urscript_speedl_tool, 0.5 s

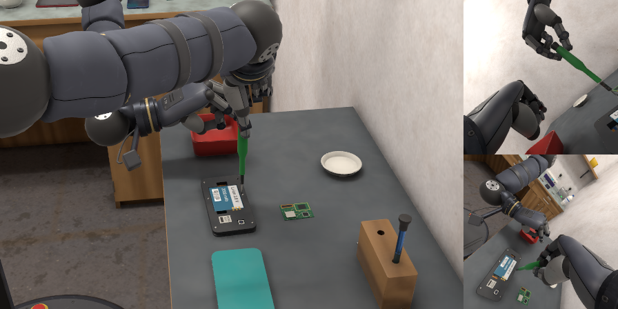R 15 467 778, 13 99 5, -17 -2 99, 3, tips 16 34 124, 16 59 125, 6 45 63, -10 43 56, -22 42 50. L 8 527 901, 83 49 25, -51 86 2, 0, tips 21 -44 80, 18 -48 125, 6 -43 74, -10 -40 67, -22 -39 60. Base. Camera 1489, 0 56 83, 100 1 0

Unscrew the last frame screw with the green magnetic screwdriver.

speedl(in_tool([0.002, 0.001, 0.000, 0.25, -0.05, 1.67]), a=5) # right
rq_move(255) # right
set_thumb([0.000, 0.000, 0.000]) # right
set_index([0.000, 0.000, 0.000]) # right
set_middle([0.000, 0.000, 0.000]) # right
set_ring([0.000, 0.000, 0.000]) # right
set_little([0.000, 0.000, 0.000]) # right
speedl(in_tool([0.000, 0.000, 0.000, 0.00, 0.00, 0.00]), a=5) # left
rq_move(255) # left
set_thumb([0.000, 0.000, 0.000]) # left
set_index([0.000, 0.000, 0.000]) # left
set_middle([0.000, 0.000, 0.000]) # left
set_ring([0.000, 0.000, 0.000]) # left
set_little([0.000, 0.000, 0.000]) # left
set_base([0.000, 0.000, 0.000])
